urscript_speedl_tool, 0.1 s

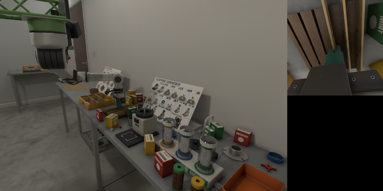R -179 432 1063, 0 100 0, 61 0 -79, 3. Base. Camera 483, 0 30 95, 100 -1 0

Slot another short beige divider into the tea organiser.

speedl(in_tool([-0.005, -0.018, -0.215, 0.00, 0.00, 0.00]), a=5)
rq_move(255)
set_base([0.000, 0.000, 0.00])
